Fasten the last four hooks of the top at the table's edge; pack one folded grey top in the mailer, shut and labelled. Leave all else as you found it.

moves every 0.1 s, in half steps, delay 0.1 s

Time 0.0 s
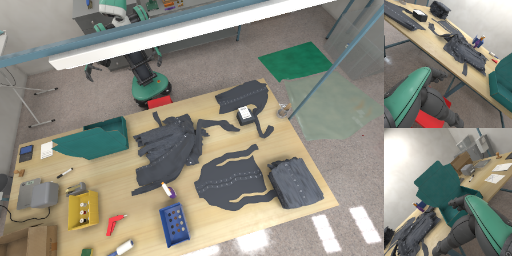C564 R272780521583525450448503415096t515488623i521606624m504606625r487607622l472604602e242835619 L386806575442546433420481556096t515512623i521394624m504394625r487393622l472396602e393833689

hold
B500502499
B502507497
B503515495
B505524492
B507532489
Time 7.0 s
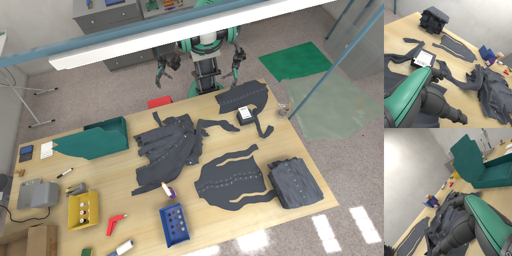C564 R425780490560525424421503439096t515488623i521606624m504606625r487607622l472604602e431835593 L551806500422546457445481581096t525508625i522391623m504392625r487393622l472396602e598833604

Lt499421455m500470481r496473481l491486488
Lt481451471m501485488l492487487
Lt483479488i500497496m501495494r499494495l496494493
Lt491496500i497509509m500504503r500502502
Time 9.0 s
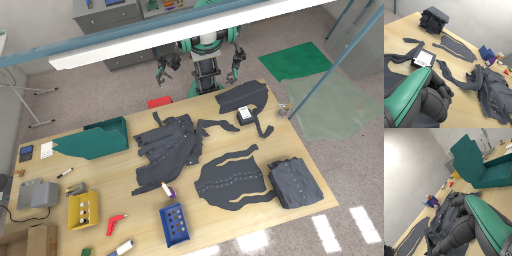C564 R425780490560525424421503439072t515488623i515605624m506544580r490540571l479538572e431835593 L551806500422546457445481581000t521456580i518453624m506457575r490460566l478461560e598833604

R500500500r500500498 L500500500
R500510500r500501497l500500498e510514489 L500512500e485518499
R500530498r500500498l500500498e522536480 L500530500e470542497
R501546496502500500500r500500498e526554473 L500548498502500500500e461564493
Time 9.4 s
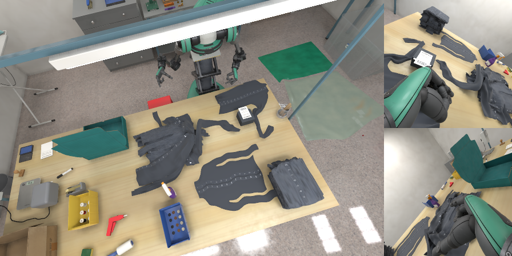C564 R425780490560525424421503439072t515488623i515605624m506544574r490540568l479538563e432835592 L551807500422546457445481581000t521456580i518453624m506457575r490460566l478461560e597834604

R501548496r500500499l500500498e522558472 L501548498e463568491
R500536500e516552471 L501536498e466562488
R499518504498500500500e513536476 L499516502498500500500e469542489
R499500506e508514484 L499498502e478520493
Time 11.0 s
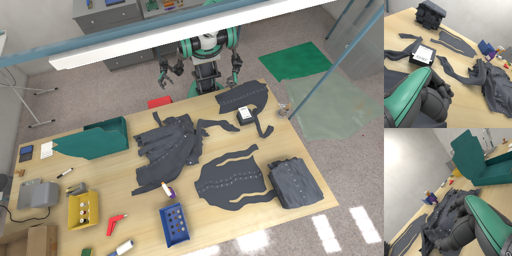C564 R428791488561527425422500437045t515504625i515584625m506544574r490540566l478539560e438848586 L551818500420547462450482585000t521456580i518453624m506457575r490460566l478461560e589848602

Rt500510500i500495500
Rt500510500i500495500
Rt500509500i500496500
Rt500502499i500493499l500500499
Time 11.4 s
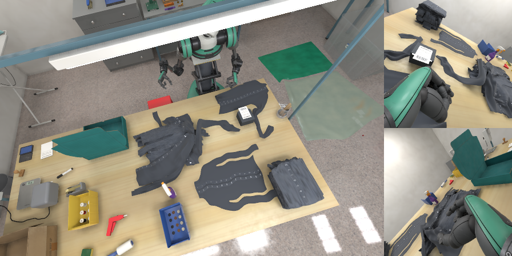C564 R428791488561527425422500437027t515517625i515573625m506544574r490540566l478539560e438848586 L551818500420547462449482584000t521456580i518453624m506457575r490460566l478461560e589848602

Rt501516496i502480495m500500498r500500498l501501498
R503502497t500503500i499500500m500500501r499500500l501500500 L500500500500500498500
R515516484499496506500t501511498i501493498m500500499r500500499l500500499 L501504496499506496500
R529534468499492515500t500495502i499510503m500500501r500500501l500500501 L502510493499512494500
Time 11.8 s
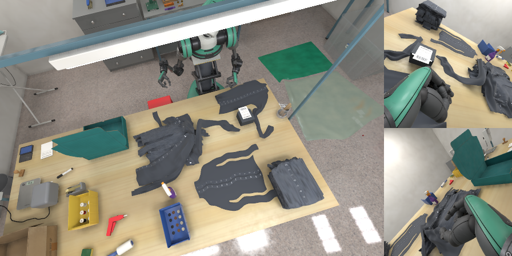C564 R428791488561527425422500437008t516529623i516560623m506544573r490540565l479539559e438848586 L551818500421547462449483584000t521456580i518453624m506457575r490460566l478461560e589848602

R544550452501490522500t499496501 L505516488498520492500
R556560443500488527500m500500501 L507520486498526490500
R564564443499484531500i499503500 L508520484497528488500
R571562452500484533500t500499500 L508522484495528489500
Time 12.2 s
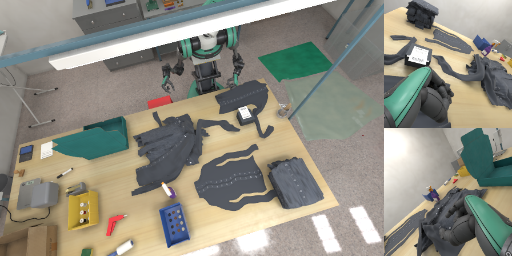C564 R434799481561534429426492433016t515525624i516568626m506544574r490540566l479539560e440848587 L552820498419551469457486589000t521456580i518453624m506457575r490460566l478461560e593846600

R576550473500484535500 L506520484495528489500
R583540496498484533500 L506520484497528488500
R587532512498482533500 L506520484497528488500
R587528520498482533500 L506522484497528488500
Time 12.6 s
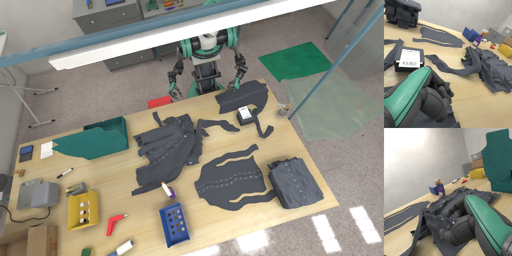C564 R451812474559550436440475424018t515524624i515570626m506544574r490540566l479539560e440848590 L553825495419557486477491597000t521456580i518453624m506457575r490460566l478461560e598843596

R588524522498482535500 L504522485495528489500
R590524523496482534500 L504522485495528489500
R590526523496482534500 L504522485497528488500
R590526523498482533500 L506520484497528488500
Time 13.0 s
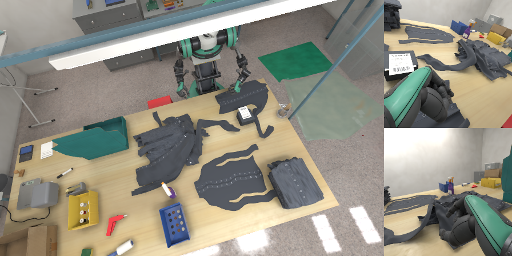C564 R466817477554561442455462419018t515524624i515570626m506544574r490540566l479539560e440848593 L554829493422562499494494600000t521456580i518453624m506457575r490460566l478461560e601840591

R590528521498482533500 L504520485497528486500
R590526521498482533500e501502485 L504522485497528486500
R590526521498482533500e504502481 L504522483497528488500
R590526523498482533500e508504475 L504522485495528489500
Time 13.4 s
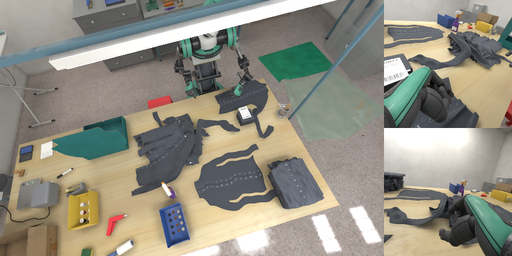C564 R484824482545572447475453415018t515524624i515570626m506544574r490540566l479539560e441849593 L556834490429569512513496599000t521456580i518453624m506457575r490460566l478461560e603836583

R590528523498482533500e516504473 L503520485495528489500
R590528523498482533500e521506468 L503522485497528488500
R592526521498482533500e526506465 L503520485497528488500
R592528523498484533500e533506465 L503522485497528486500
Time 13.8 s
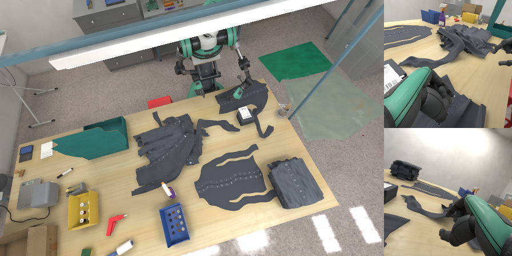C564 R504830487531581451501448415018t515524624i515570626m506544574r490540566l479539560e444850588 L557839487439575525535496594000t521456580i518453624m506457575r490460566l478461560e603832576

R595530526499484531500e537504464 L503522485495528487500
R598532532501486529500e530500454 L503522485495528489500
R600534537503492520500e528498448 L503522485497528488500
R599536542507498511500e527494442 L503522485497528486500
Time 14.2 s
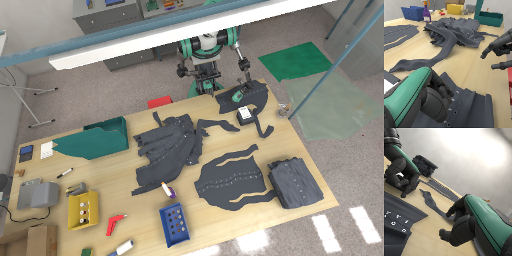C564 R522837492518586453521450416018t515524624i515570626m506544574r490540566l479539560e450851580 L558844485451580534552495585000t521456580i518453624m506457575r490460566l478461560e601826568

R598540546509502504500e532492439 L503522485497528486500
R593538545509502502500e536488436 L503520487495526489500
R580534540509504502500e539490449 L502518489498522490500
R563526532e543494475 L502514491498516492500
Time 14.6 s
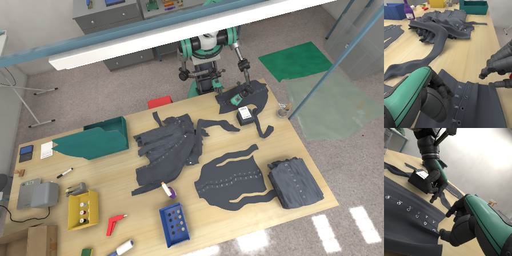C564 R539843500512589456524454414018t515524624i515570626m506544574r490540566l479539560e457849569 L559848482464584540566492575000t521456580i518453624m506457575r490460566l478461560e598820560

R538514520504502501500e530498495 L501508496499510494500
hold
hold
hold
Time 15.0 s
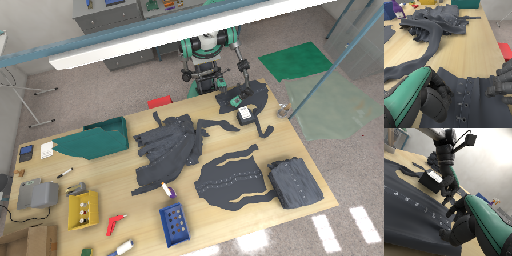C564 R550848505510591459522458412018t515524624i515570626m506544574r490540566l479539560e463848565 L560851481472586543573490568000t521456580i518453624m506457575r490460566l478461560e596817557

R500498500
R505504497507500502500 L501500498500496500500
R512512489520500505500 L505500495500486500500
R518518481531500507500e542490477 L508500492500478500500
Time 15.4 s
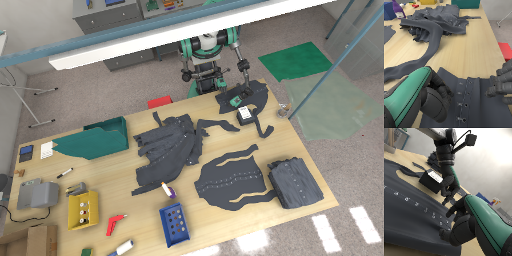C564 R550848505510591460523459412018t515524624i515570626m506544574r490540566l479539560e463848565 L560851481472586542572490569000t521456580i518453624m506457575r490460566l478461560e596817558

R523522478535498510500e542480461 L512502489500474500500
R521528478535498510500e537478458 L512504489500474502500
R516534480531500507500e526480465 L510502489499474502500
R509532487522500505500e515488476 L507504494500480500500
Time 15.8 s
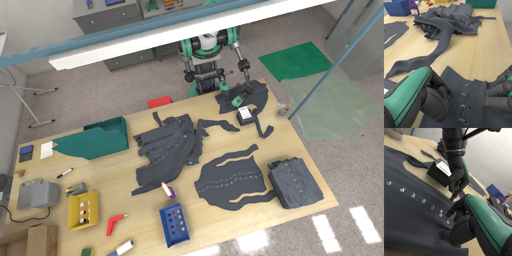C564 R554853502504598482525481405018t515524624i515570626m506544574r490540566l479539560e472845559 L562851478465586537560490579000t521456580i518453624m506457575r490460566l478461560e598820561

R504516493e505492486
hold
R500500500500500500500 L500498500
hold
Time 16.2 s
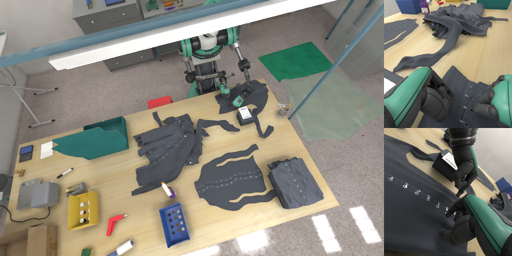C564 R555857501502600491525491404018t515524624i515570626m506544574r490540566l479539560e473843556 L562852477462586534553490584000t521456580i518453624m506457575r490460566l478461560e599822563

hold
R500500500
R500504500
R498506500
R498506500
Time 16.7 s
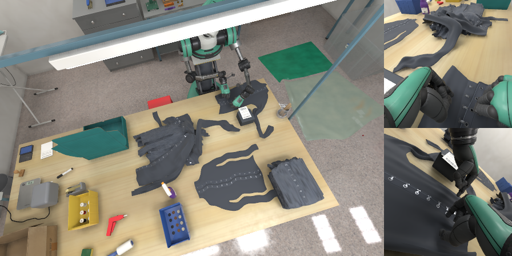C564 R555858501502600491525491404018t515524624i515570626m506544574r490540566l479539560e473843556 L562852477462586534553490584000t521456580i518453624m506457575r490460566l478461560e599822563

R500504500
R500506500
R500506500
R500506500
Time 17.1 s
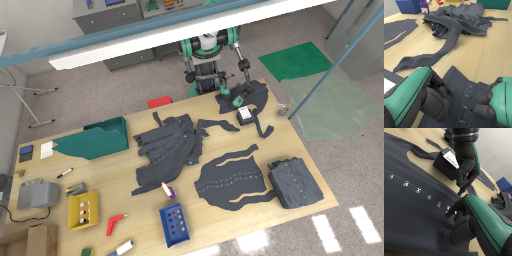C564 R555859501502600491525491404018t515524624i515570626m506544574r490540566l479539560e473843556 L562852477462586534553490584000t521456580i518453624m506457575r490460566l478461560e599821562

R500506500
R500506500
R500508500
R500500500
hold
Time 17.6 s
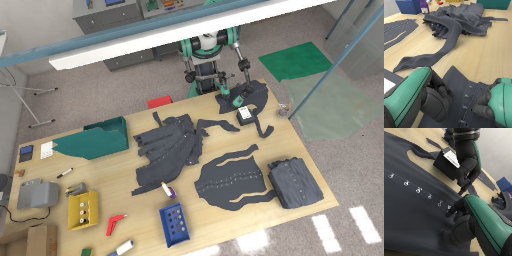C564 R555860501502600491525491404018t515524624i515570626m506544574r490540566l479539560e473844557 L562852477462586534553490584000t521456580i518453624m506457575r490460566l478461560e599821563

R500500500
hold
hold
Rt501499501
R500502500502500500500
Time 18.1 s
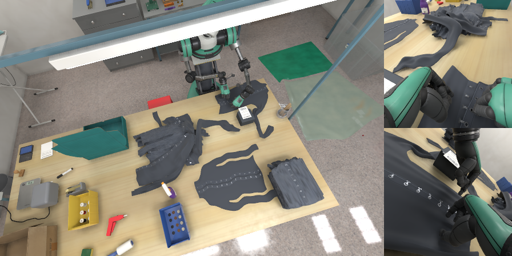C564 R555860501502600491525491404018t515524624i515570626m506544574r490540566l479539560e473844557 L562852477462586534553490584000t521456580i518453624m506457575r490460566l478461560e599822562

R500506500504500501500
R500508500507500502500
hold
Rt501498500
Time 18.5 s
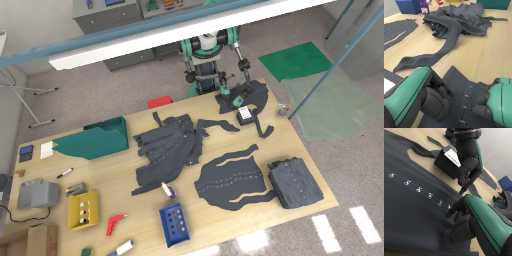C564 R555860501502600495525494403017t515525625i515570626m506544574r490540566l479539560e474843556 L562852477462586534553490584000t521456580i518453624m506457575r490460566l478461560e599821562

Rt501497500
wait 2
R500504500502500501500t501497500
R500504500507500502500e499494486
R500504500509500502500t501496501e499490478
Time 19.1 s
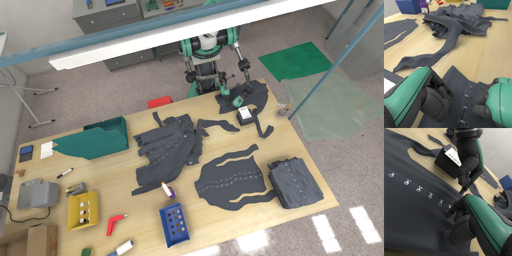C564 R555860501501600496525495403017t515525624i515570626m506544574r490540566l479539560e474843556 L562852477462586534553490584000t521456580i518453624m506457575r490460566l478461560e599822562

R500502500509500502500t501499501i500497500
R500502500t500503501i500494500e499492488
R500502500t500504500
Rt500505500i500494500
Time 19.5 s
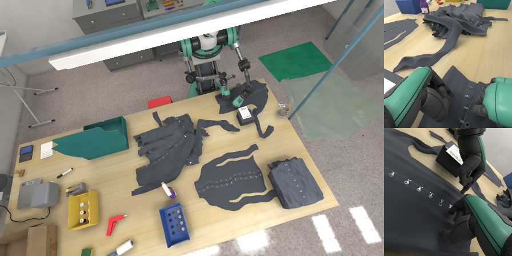C564 R555860501500600501525501403016t515525625i515567626m506544574r490540566l479539560e474841553 L562852477462586534553490584000t521456580i518453624m506457575r490460566l478461560e599822562

R500504498t500506500i501493500
R501502496i501493500
R501502496498500500500t500506500i501492500
Rt500507499i501492499
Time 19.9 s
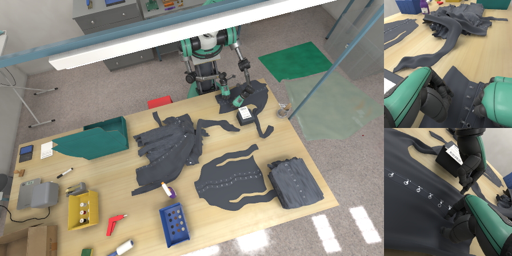C564 R555860500500600501525501403008t515530625i516561626m506544574r490540566l479539560e474841552 L562852477462586534553490584000t521456580i518453624m506457575r490460566l478461560e599821563

Rt500507499i501492499
R500502498498500499500t500507500i501492499
Ri501494499
R500502498t500506499i501493498
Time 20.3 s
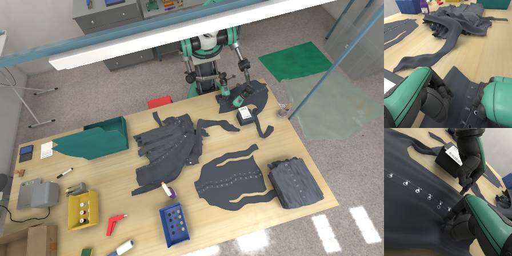C564 R555860500500600499525499403000t515535625i516554626m506544574r490540566l479539560e474841552 L562852477462586534553490584000t521456580i518453624m506457575r490460566l478461560e599821563

R501504498t501509497i501492497
Rt502524490i504477490m500500498r500500498l500500498
Rt504537481i507465480m500500497r500500497
Rt506542477i509460475m500500497l501500497
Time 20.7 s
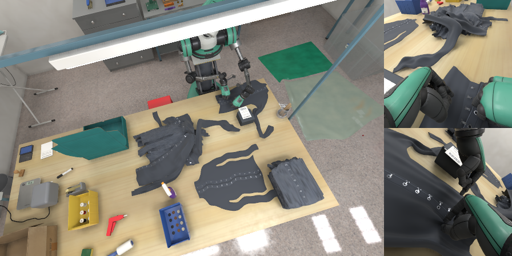C564 R556860499501600499525499403000t515536625i517552626m506544573r490540565l478539559e474841552 L562852477462586534553490584000t521456580i518453624m506457575r490460566l478461560e599821563

Rm500500497r500500497
R500502500m500500497r500500497l501501497
Rm500500497
Rm500500497r500500497l500500498
Rm500500497l500500498
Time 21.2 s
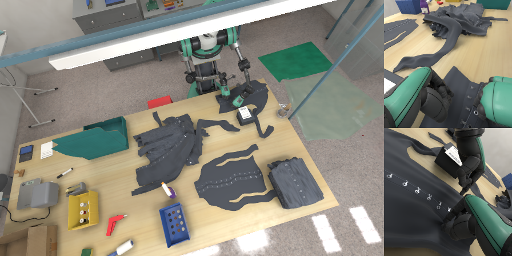C564 R556860499501600499525499403000t515536625i517552626m506544569r490540561l479540555e474841552 L562852477462586534553490584000t521456580i518453624m506457575r490460566l478461560e599821563

Rm500500497r500501497l500500498
R500500500494500499500m500500497l500501498
R499494502485500496500m500500497r500501498l500501498
R499488504474500494500m500501498r500501498
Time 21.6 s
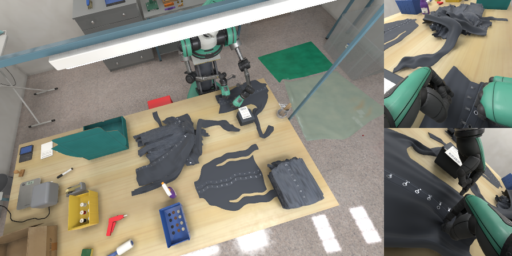C564 R556860499501600498525498403000t515536625i517552626m506544565r490541558l479540553e474841552 L562852477462586534553490584000t521456580i518453624m506457575r490460566l478461560e599821563

R499486504469500491500l500501499
R499486504469500491500r499501499
R499490504469500491500r499502499
R499494504469500491500
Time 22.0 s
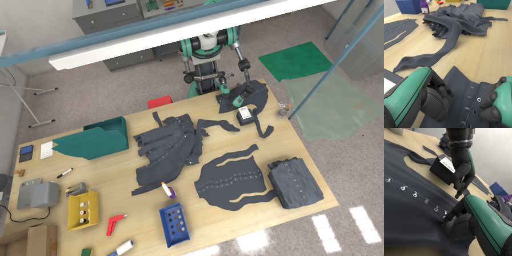C564 R556858499505598479524478405000t515536625i517552626m506545563r490542556l478541551e469843554 L562852477462586534553490584000t521456580i518453624m506457575r490460566l478461560e599821562

R499498504469500491500
R499496504469500491500
R499496504469500493500
R499498504476500494500e480502501
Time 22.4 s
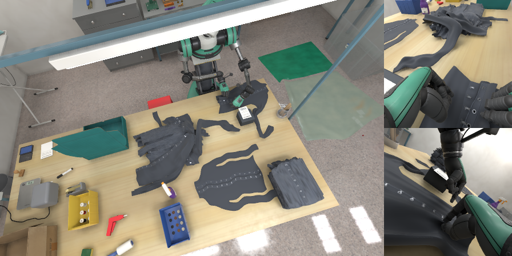C564 R556857499510591461523460411000t515537625i516552626m506545563r490543556l478542551e463845557 L562852477462586534553490584000t521456580i518453624m506457575r490460566l478461560e599821562

hold
hold
hold
hold
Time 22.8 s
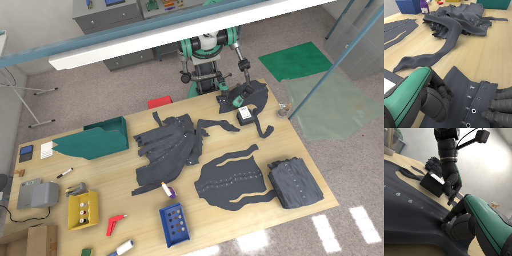C564 R556856499513585449521447418000t515537625i516552626m506545563r490543556l478542551e461845557 L562852477462586534553490584000t521456580i518453624m506457575r490460566l478461560e599822562

hold
R502498491496500499500
R504500483491500498500
R506502476491500498500
R507506478493500498500
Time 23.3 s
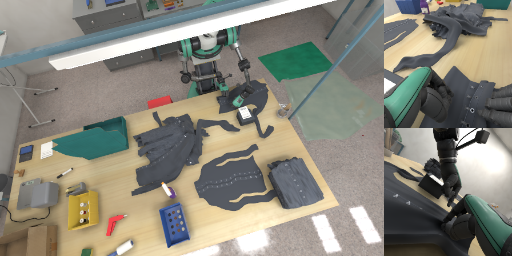C564 R556856497514583447521445419000t515537625i516552626m506545563r490543556l478542551e461845556 L562852477462586534553490584000t521456580i518453624m506457575r490460566l478461560e599822562

R504504485
hold
hold
hold
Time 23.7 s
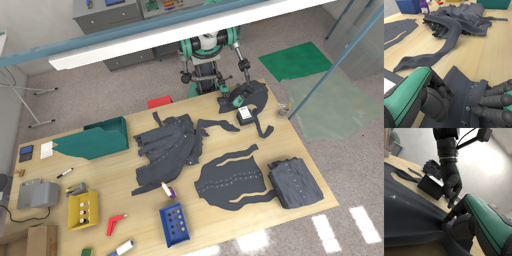C564 R557857494515582444520442421000t515537625i516552626m506545563r490543556l478542551e461844555 L562852477462586534553490584000t521456580i518453624m506457575r490460566l478461560e599822562

hold
hold
hold
R500490500494498499500
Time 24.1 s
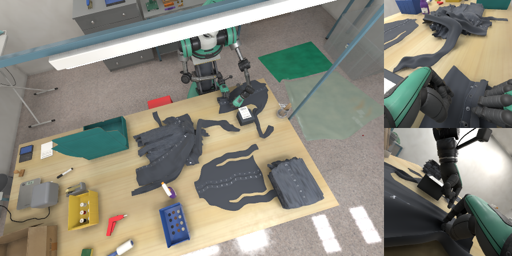C564 R557857494515582444520442421000t515537625i516552626m506545563r490543556l478542551e461844556 L562852477462586534553490584000t521456580i518453624m506457575r490460566l478461560e599822562

R500484498489496497500
R503486489487490497500
R504496483489484497500
R503500485
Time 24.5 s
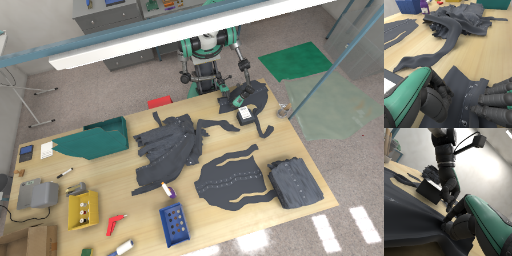C564 R557855493518578440522438425000t515537625i516552626m506545563r490543556l478542551e459844555 L562852477462586534553490584000t521456580i518453624m506457575r490460566l478461560e599822562

hold
R502500500500498500500
hold
hold
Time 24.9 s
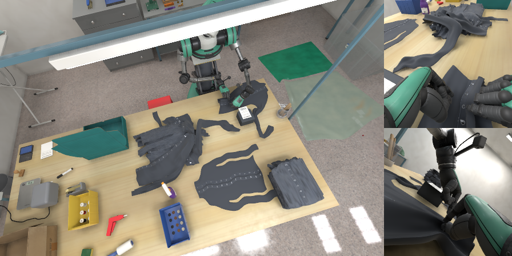C564 R558855491522577439526436428000t515537625i516552626m506545563r490543556l478542551e457843553 L562852477462586534553490584000t521456580i518453624m506457575r490460566l478461560e599822562

hold
hold
hold
L508506508
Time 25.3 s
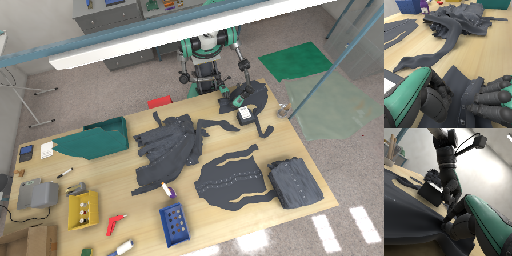C564 R558855491522577439526436428000t515537625i516552626m506545563r490543556l478542551e457843553 L562852477462586534553490584000t521456580i518453624m506457575r490460566l478461560e599822562

L518514516
L526520521
L524522521
L519524518
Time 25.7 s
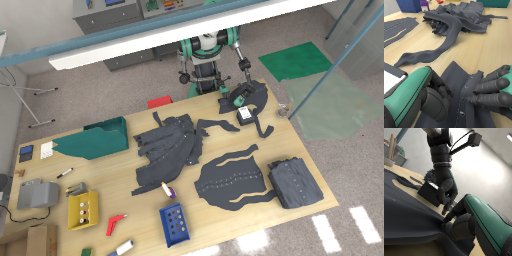C564 R558855491522577439526436428000t515537625i516552626m506545563r490543556l478542551e457843553 L565854480462586534553490584000t521456580i518453624m506457575r490460566l478461560e601823565

L514528515
L506518509
hold
hold
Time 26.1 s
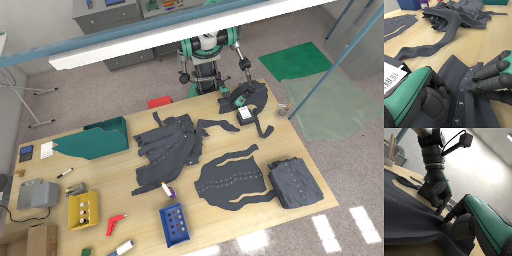C564 R558855491522577439526436428000t515537625i516552626m506545563r490543556l478542551e457843553 L568859483462586534553490584000t521456580i518453624m506457575r490460566l478461560e602825568

hold
L500500500
L500504500
L500506500
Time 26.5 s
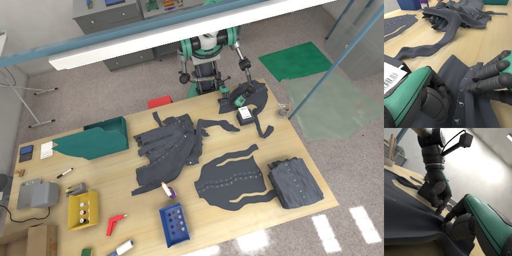C564 R558855491522577439526436428000t515537625i516552626m506545563r490543556l478542551e457843553 L568859483462586534553490584000t521456580i518453624m506457575r490460566l478461560e603825568

L500506500
L500506500
L500506500
L500506500
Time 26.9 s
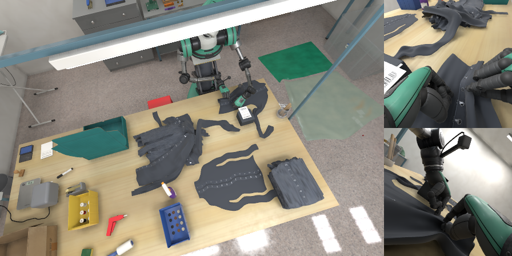C564 R558855491522577439526436428000t515537625i516552626m506545563r490543556l478542551e457843553 L568861483462586534553490584000t521456580i518453624m506457575r490460566l478461560e602826568

L500506500
L500508500
L500508500i499498501
L500498500
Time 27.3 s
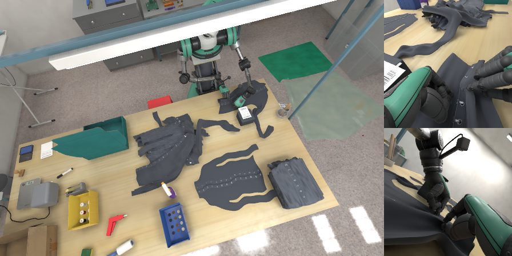C564 R558855491522577439526436428000t515537625i516552626m506545563r490543556l478542551e457843553 L568861483462586534553490584000t521456580i518454624m506457575r490460566l478461560e602826568

Li499497501
Li499496501
hold
hold
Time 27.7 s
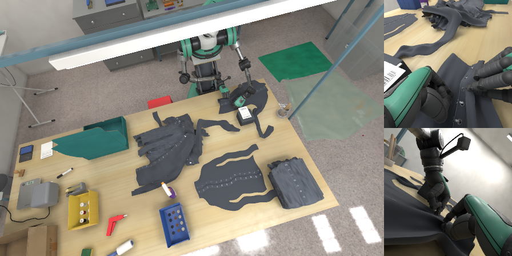C564 R558855491522577439526436428000t515537625i516552626m506545563r490543556l478542551e457843553 L568861483462586534553490584000t521456580i517453624m506457575r490460566l478461560e602826568

Li499496501
hold
R501500498498498500500 L499504502
R503504495498496499500 L497506503i499495502
